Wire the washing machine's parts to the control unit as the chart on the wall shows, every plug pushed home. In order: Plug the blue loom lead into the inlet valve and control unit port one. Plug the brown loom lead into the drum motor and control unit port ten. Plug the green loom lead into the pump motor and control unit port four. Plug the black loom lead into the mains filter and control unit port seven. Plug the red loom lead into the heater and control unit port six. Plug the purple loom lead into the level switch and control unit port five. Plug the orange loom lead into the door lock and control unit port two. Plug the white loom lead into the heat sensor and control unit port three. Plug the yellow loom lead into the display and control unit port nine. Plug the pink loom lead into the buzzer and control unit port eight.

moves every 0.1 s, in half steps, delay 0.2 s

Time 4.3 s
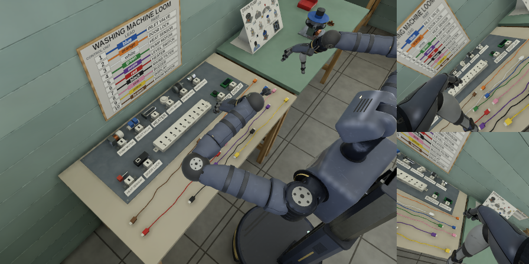C554 R620714502500600500436500577096t515488623i521606624m504606625r487607622l472604602e711660455 L539728433500600500565500424096t515512623i521394624m504394625r487393622l472396602e502695355

hold
R500496500 L500496500
R500484500e500484500 L500482500e500484500
R500466500e500466500 L500466500e500466500
R500452498e500456500 L500454498e500456500
R500446498e500454498 L500446498e500452500
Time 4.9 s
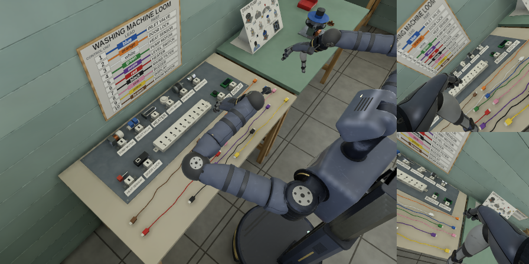C554 R620711503500600500436500577096t515488623i521606624m504606625r487607622l472604602e711658455 L539725433500600500565500424096t515512623i521394624m504394625r487393622l472396602e502694355

R500452500e500456498 L500452500e500454500
R500458500e500458500 L500458500e500458500
R500460500e500458500 L500462500e500460500
R500460500e500458500 L500460500e500460500
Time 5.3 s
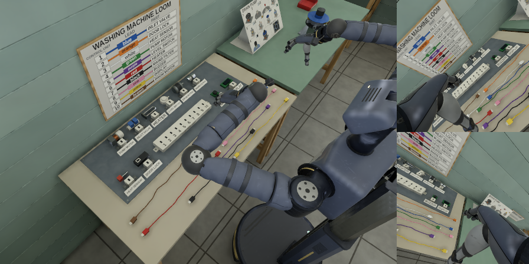C554 R620700502500600500436500577096t515488623i521606624m504606625r487607622l472604602e711649454 L539714433500600500565500424096t515512623i521394624m504394625r487393622l472396602e502684355

R500460500e500460500 L500460500e500460500
R500466500e500462502 L500466500e500462500
R500480500e501472502 L500480500e500474500
hold
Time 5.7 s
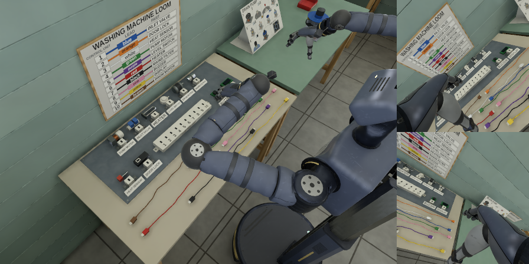C554 R620692502500600500436500577096t515488623i521606624m504606625r487607622l472604602e711639454 L539705433500600500565500424096t515512623i521394624m504394625r487393622l472396602e502675355

hold
hold
hold
hold
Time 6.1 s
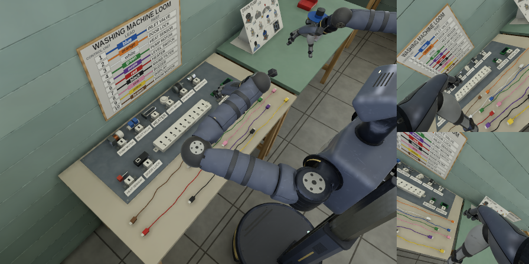C554 R620690503500600500436500577096t515488623i521606624m504606625r487607622l472604602e711636455 L539704433500600500565500424096t515512623i521394624m504394625r487393622l472396602e502672355

R500498498 Lm500501500
Li498500500m500515500r500508501l500501501
Li496500500m500547485r500538496l502520507
Li495500500m501554465r502562471l505552498
Lm502539454r502552450l507561471
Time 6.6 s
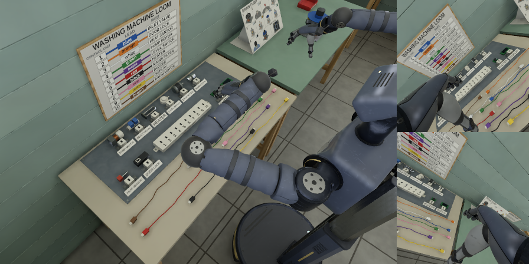C554 R620690502500600500436500577096t515488623i521606624m504606625r487607622l472604602e711636455 L539704433500600500565500424096t515512623i521394624m504398625r488395622l472396602e502672355

Li498500500m502516466r503524452l505539452
Ll502512465
Ll500499484
Ll500499496
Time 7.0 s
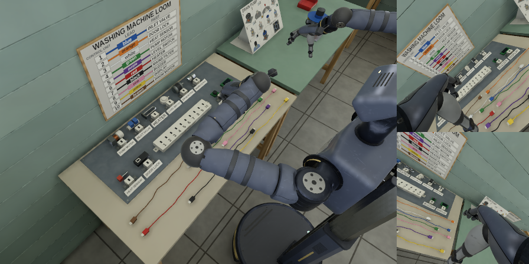C554 R620690502500600500436500577096t515488623i521606624m504606625r487607622l472604602e711636455 L539704433500600500565500424071t515512623i516396624m506455579r490460575l479462577e502672355

Rm500499500 Ll500499497
Ri498500500m500485500r500492501l500499501
Ri496500500m500453485r500462496l502480507
Ri495500500m501446465r502438471l505448498
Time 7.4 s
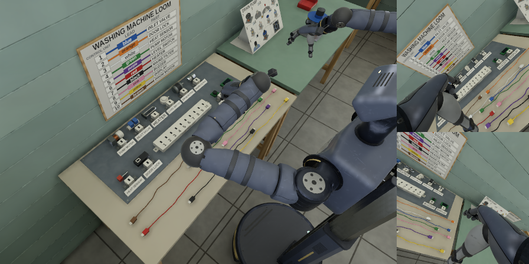C554 R620690502500600500436500577096t515488623i521606624m504606625r487607622l472604602e711636455 L539704433500600500565500424072t515512623i515394624m506457575r490460566l478461561e502672355

Rm502461454r503449450l507439471
Ri498500500m502484466r503476452l505461452
Rl502488465
Rr500500492l500501484
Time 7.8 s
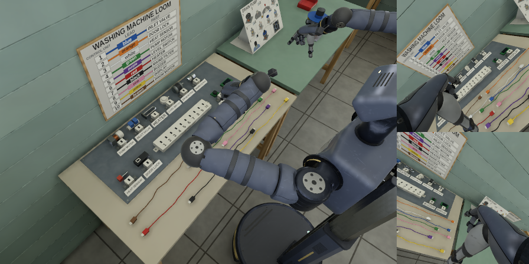C554 R620690502500600500436500577073t515488623i516604624m505548591r489544592l477550598e711636455 L539704433500600500565500424072t515512623i515394624m506457575r490460566l478461560e502672355

Rl500501496
R502500500m500500499r500500499l500501497
R508500508502502500500
R522498520504504501500
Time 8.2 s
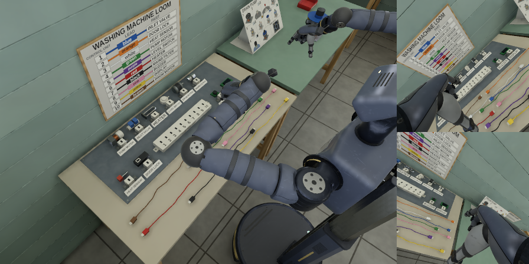C554 R620690502500600500436500577072t515488623i515606624m506544575r490540567l478539561e711636455 L539704433500600500565500424072t515512623i515394624m506457575r490460566l478461560e502672355

R535498533503508503500
R551502545505512503500
R563508554507514504500
R572516559507514504500
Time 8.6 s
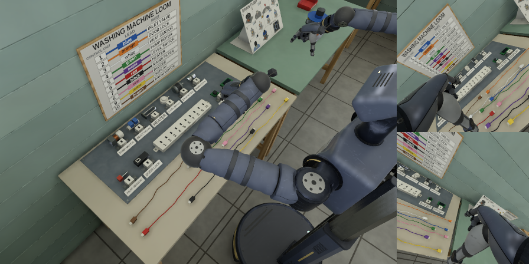C554 R624690507499600502438498579072t515488623i515606624m506544574r490540566l478539560e714639454 L539704433500600500565500424072t515512623i515394624m506457575r490460566l478461560e502672355

R578528562505514503500e543578502
R576544561503516503500e538590505
R570560558502514500500e527598509
R555574552500512498500e516604512
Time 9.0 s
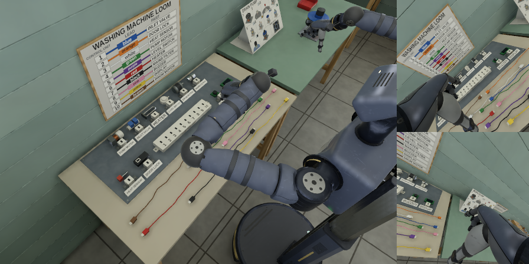C554 R639693519496600507447492584072t515488623i515606624m506544574r490540566l478539560e723652454 L539704433500600500565500424072t515512623i515394624m506457575r490460566l478461560e502672355

R534586547499508498500e499608520 L500500500
R511596540499504496500e484610525
R484600531498500491500e469606527
R455592524498494489500e448600535
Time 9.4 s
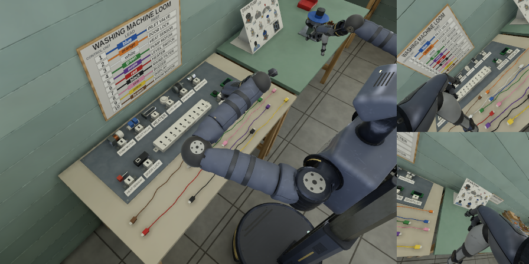C554 R651709531496600507455492589072t515488623i515606624m506544574r490540566l478539560e726675457 L540704433500600500565500424072t515512623i515394624m506457575r490460566l478461560e502672355

R430582518500488490500e433588539
R411572509503486488500e425576537
R398556504506484485500e417560538
R393538499508482485500e411546536
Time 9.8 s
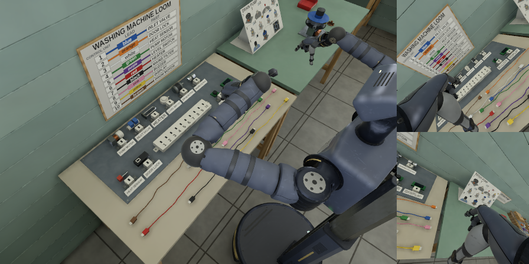C554 R643729537502600505451496587072t515488623i515606624m506544574r490540566l478539560e716697464 L540704433500600500565500424072t515512623i515394624m506457575r490460566l478461560e502672355

R392522495510482486500e412534530
R397510492512482486500e417522527 L500500498
R407500492513482487500e425512523
R422494491513484489500e436506518
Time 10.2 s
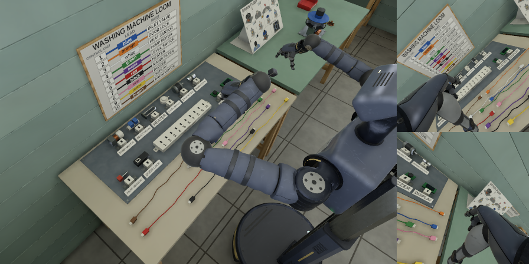C554 R621739538512599511439499580072t515488623i515606624m506544574r490540566l478539560e697708472 L539704433500600500565500424072t515512623i515394624m506457575r490460566l478461560e502671355

R436492491510488492500e450500513
R455492491508492494500
R474494496505496497500
R490498498
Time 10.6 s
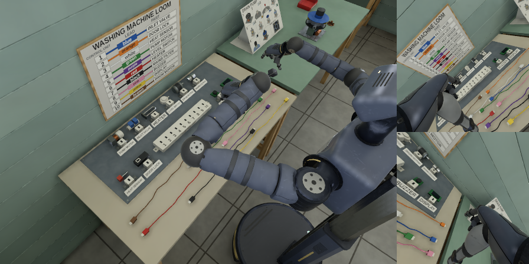C554 R603738536519596521430498572072t515488623i515606624m506544574r490540566l478539560e682709476 L539704433500600500565500424072t515512623i515394624m506457575r490460566l478461560e502672355

hold
hold
hold
R500502502500500498500t500506502i500494502 L495514503t500494502i500506502
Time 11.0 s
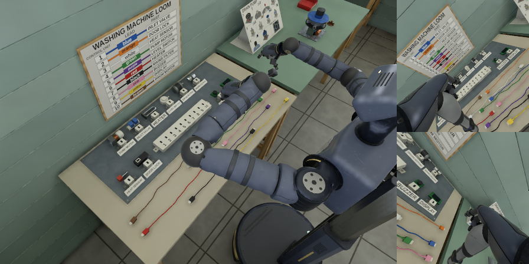C554 R600737536520595523429497570072t515488623i515606624m506544574r490540566l478539560e679709477 L539704433500600500565500424072t515512623i515394624m506457575r490460566l478461560e502672355

R497508505502498499500t500512502i500489502 L488530505497498503500t500488502i500511502
R491514510505498497500t500511501i500488501 L479552511492498506500t500489501i500512501
R491520512508498494500t500511500i500489500 L475572519489496510500t500489500i500511500
R490522514511496490500t500509499i500490499 L471586520484494515500t500491499i500510499
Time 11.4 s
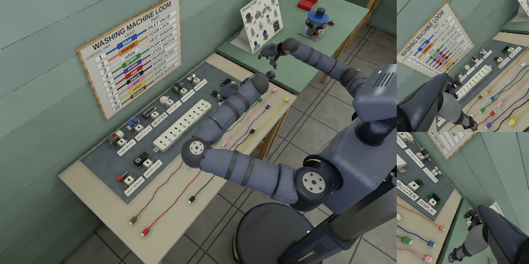C554 R599738536520595525428497570058t515497625i515596626m506544574r490540566l478539560e679710476 L538708434498600498565500424058t515503625i515404626m506457575r490460566l478461560e502673355

R488524516511494488500t500510500i500489500 L470590522482494516500t500490500i500511500e512524534
R488524516511496488500t500511500i500488500 L470590522484494517500t500489500i500512500
R490524514513496491500t500511500i500488500 L470590522483494519500t500489500i500512500
R491524512513496491500t500510500i500488500 L471586520483494519500t500490500i500512500
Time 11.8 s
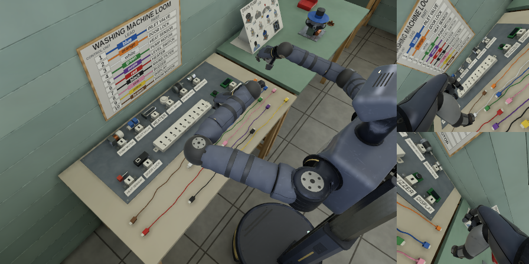C554 R597743540527591532426498567039t515509625i515582625m506544574r490540566l478539560e675711476 L531727438489598486568497427039t515491625i515418625m506457575r490460566l478461560e504679361

R491522512511496490500t500509500i500495500 L473580518484494517500t500491500i500505500
R491516510508496492500t500501500 L480560514489494512500t500496500e520522529
R494508507507498496500t501508498i501489497m500500499r500501499l501500499 L487538509494496509500t501493499i501511498m500500498r500499499l501500499e514512520
R500504502t500503500i500497500m500500501r500501500l501500500 L493518502t500498500i500503500m500500499r500499500l501500500e506502510
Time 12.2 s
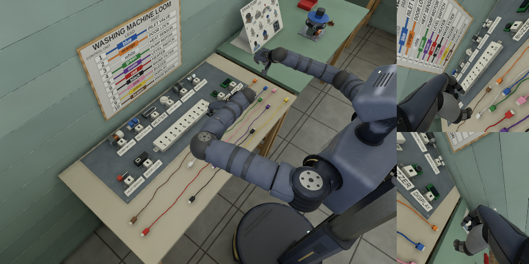C554 R595748543532586540424498565021t515521625i515571626m506544574r490540566l478539560e672713476 L524745442478594473572497431021t515479625i515429626m506457575r490460566l478461560e508687369

Rt500507499i500494499m500500499 Lt500493499i500506499r500500499e501502502
Rt501516496i502487496m500500497r500500498l500500498 L500498500500500500500t499499500i499496501m500500501r500500501
Rt499500500i499503500m500500501r500500501l500499500
Rm500500502r500500501l500500501
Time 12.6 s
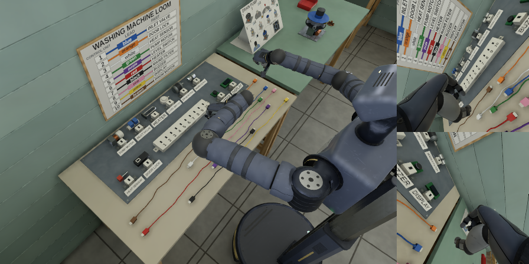C554 R595749544533584543424497565011t516527624i516564624m506543573r490541566l479539560e671713476 L523749442475592471573498432012t515473624i516435625m506457574r490460566l479461560e510688372

Rl500500501 B500500499
Lt500501500 B500500489
Ri500501501 B500500475
R504500501 B500500466
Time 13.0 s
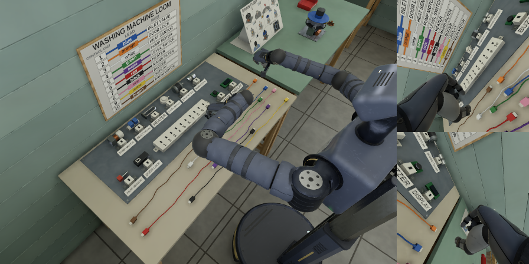C554 R595749544533584543424497565015t515526624i515568625m507544574r490541566l479539560e671713476 L523749443475592470573497431015t515474624i515432626m507457574r490460567l479461560e510688372

L505498503 B500500471
B500500486
R495498497 L497500497
hold
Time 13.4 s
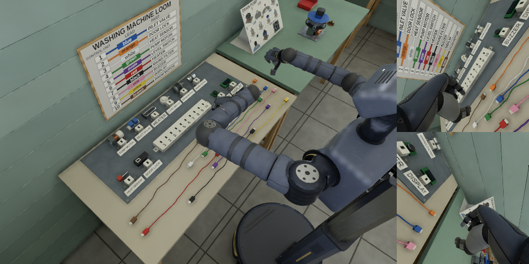C554 R613749547536584539430497571016t514525624i515569626m507544574r490541566l479539560e681713472 L532749452473592473566497425015t515475624i515432626m507457574r490460567l479461560e513688382

hold
hold
hold
hold
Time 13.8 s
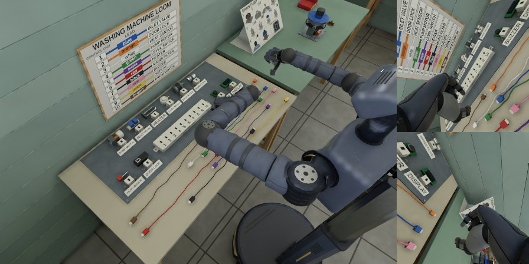C554 R611749546537584540430497571016t514525624i515569626m507544574r490541566l479539560e681713472 L531749451473592473567497426015t515475624i515432626m507457574r490460567l479461560e513688383

hold
hold
hold
R500508500502500499500 L502508500497498503500
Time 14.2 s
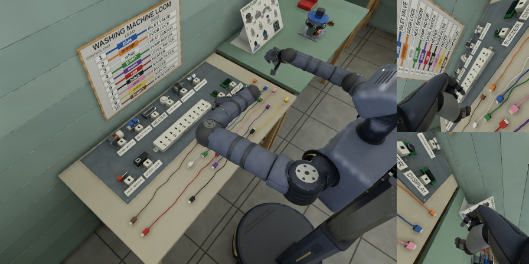C554 R611749547536584540430497571016t514525624i515569626m507544574r490541566l479539560e681713472 L531749452473592473567497426015t515475624i515432626m507457574r490460567l479461560e513688383

R500518500505498495500 L503518503492498508500
R500536498509496490500 L503534503486496515500
R499552498512496486500 L501552502483492521500
R499568498512494486500 L503566503480492522500
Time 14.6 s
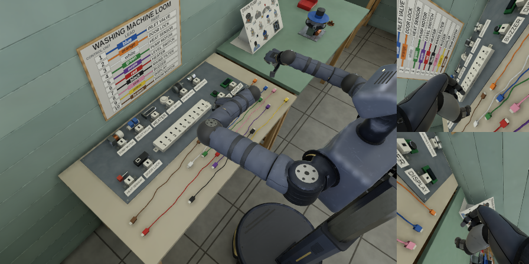C554 R611751547538582542429497570016t514525624i515569626m507544574r490541566l479539560e681714472 L531752452470590469568497427015t515475624i515432626m507457574r490460567l479461560e514689384

R498576500514494485500 L503576505478492523500
R499586498514494485500 L503586505478492523500e571548546
R499592498514494485500 L503592503480492524500e579554540
R500590498511496488500 L503590503485494519500e576570525
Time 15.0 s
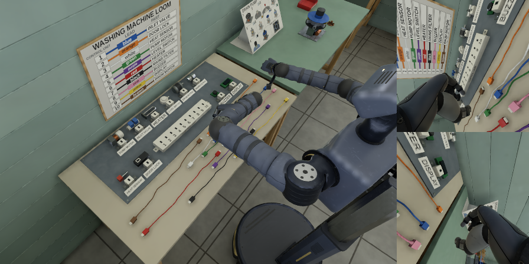C554 R611766547545573551426499567016t514525624i515569626m507544574r490541566l479539560e679720469 L531766452458577453573498432015t515475624i515432626m507457574r490460567l479461560e525697394

R499584498508496492500 L504584501488496514500e570582507
R499564498505498495500 L500566498494498509500e552570496
R499542498503498497500 L500544498497500505500e535546492
R500518498 L500520500e515524496
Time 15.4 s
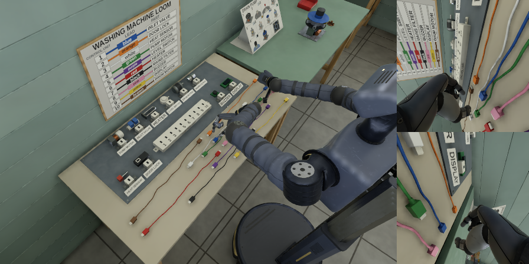C554 R611785547549565558424500565016t514525624i515569626m507544574r490541566l479539560e673727465 L532785452451565442576499435015t515475624i515432626m507457574r490460567l479461560e542712400

L500506500
hold
hold
hold
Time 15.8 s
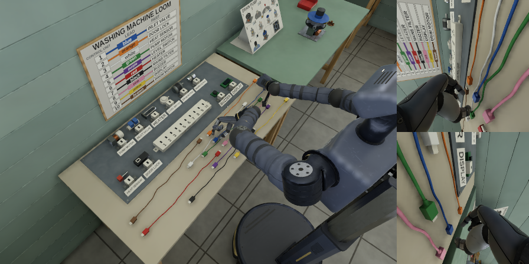C554 R611789546549564559423500564016t514525624i515569626m507544574r490541566l479539560e671729464 L532789452450564441576500435015t515475624i515432626m507457574r490460567l479461560e547718399

L496502493t500495500i500506500
L491502487
L485504484i500507499e481510483
L483506484t500496500i501507500e480514479
L486510482
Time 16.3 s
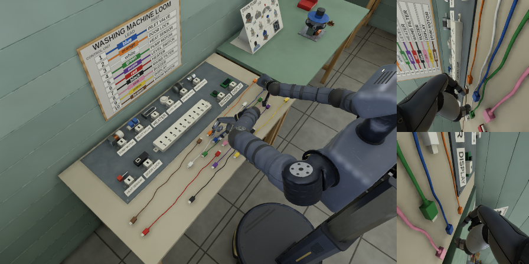C554 R611789546549564559423500564016t514525624i515569626m507544574r490541566l479539560e671729464 L531789451450564442576500435010t515471624i515436626m507457574r490460567l479461560e545718398

L485510484t500497500i501505500
L489512487t500496500i501506500
L490514489t500496500i501506500
R500500500 L494514492t500496500i500505499
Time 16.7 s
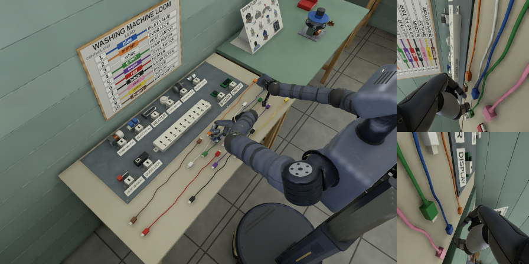C554 R611789546549564559423500564016t514525624i515569626m507544574r490541566l479539560e671729464 L527791447450564442576500435002t515467624i516443626m507457574r490460567l479461560e541721394

L495512495t500496500i500503499
L499512498t500496500
L500512498t500495500
L502510500502500499500t500494500
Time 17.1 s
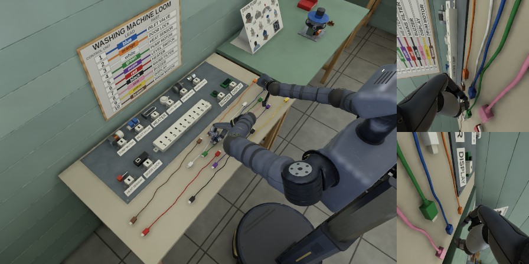C554 R611789546550564559423500564016t514525624i515569626m507544574r490541566l479539560e671729464 L526794445450564442576500435000t515463624i517451625m507457574r490460567l479461560e541722393

L500508500t500497499i500501500r500500499
L500508500500500500500i500501500m500500499
L500508500t500496498i500503499l500500499
Lt501494498i501505498m500500497r500500498l500500498
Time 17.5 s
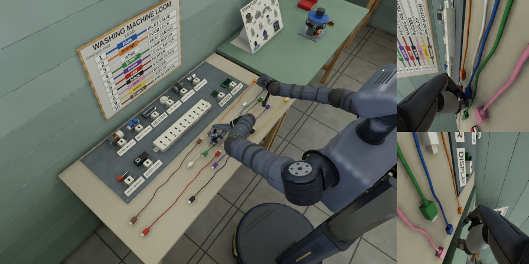C554 R611789546549564559423500564016t514525624i515569626m507544574r490541566l479539560e671729464 L526796445451565442576500435000t515461625i517450625m507457574r490460566l479461560e541723393

L502506500m500500497r500500497l500500497
Lt500496499i500502499m500500497
Lt500497499i500501500m500500499l500500499
Li501500500m500500501r499500500l500500501
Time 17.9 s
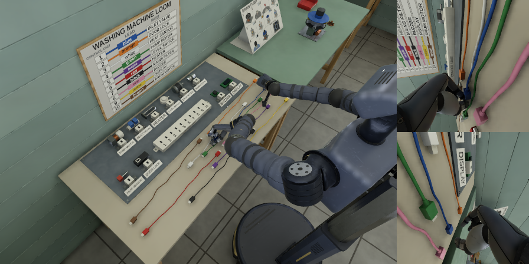C554 R611789546549564559423500564016t514525624i515569626m507544574r490541566l479539560e671729464 L525796445450564442576501435000t515461625i517451625m507457572r490460564l479461558e542723393

Lt500497499i501500500r500500501
Li501500500
Lt500504500i499493501m500500501r500500501l500500501
Lt500512500i498483502m500500502r500500502l500500501
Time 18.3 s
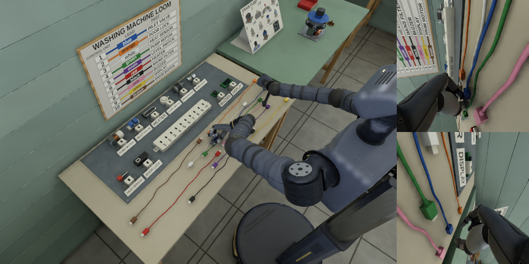C554 R611789546549564559423500564016t514525624i515569626m507544574r490541566l479539560e671729464 L525796445450565442576501435000t515462625i517450625m507457571r490460563l479461558e542723393

Lt500515500i497479502m500500503l500500501
Lt500511500i498479499l500500501
Li499481496
Li500483494
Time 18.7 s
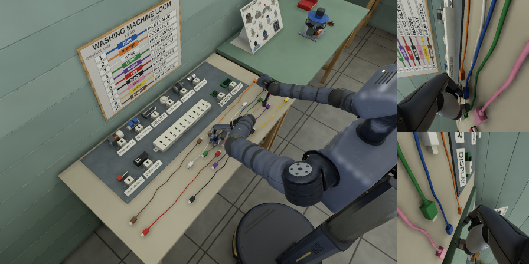C554 R611789546549564559423500564016t514525624i515569626m507544574r490541566l479539560e671729464 L526797445450565442576501435008t514472625i516441627m507457574r490460565l478461559e542723393

Lt501501500i500486497
Li500496500
Li500506503
Lt502500500i500509503
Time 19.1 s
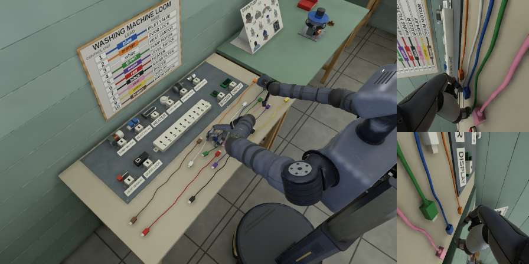C554 R611789546549564559423500564016t514525624i515569626m507544574r490541566l479539560e671729464 L526797446450565442576500435023t514477625i515421622m507457575r490460566l478461559e543724393

hold
Li501500500
Rt501501500i500497499 L500502500t502491499i501507499m500500498r500500499l501500499
R500504500t501506499i501493498m500500498r500500499l500500499 L505502505t502484497i502514497m500500497r500500497l501500497
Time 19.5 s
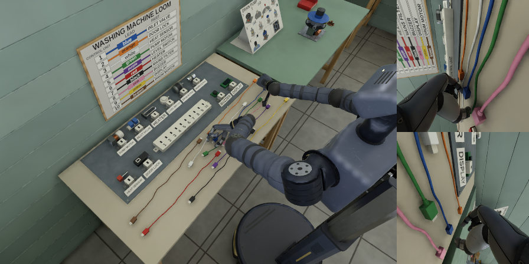C554 R611789546549564559423500564016t514525624i515569626m507544574r490541566l479539560e671729464 L526797445450564442576500435020t514477624i515427626m507457575r490460566l478461559e543724393

R500508500t501501500i500498500m499500500r499500500l501500500 L509502513t502481495i502518496m500500497
R498514500t500503500i500497500m500500499r500500499l500500499 L514502518t502484495i502515496m500500497r500500497l500500497e525510506
R499518498t500507499i500493499m500500497r500500497l500500498 L518500519t501491498m500500497r500500497e530512505
R500520498t500498500i500502500m500500501r500500501l500500501 L515500516t500499500i500502500m500500497r500500497l501499498e527508507
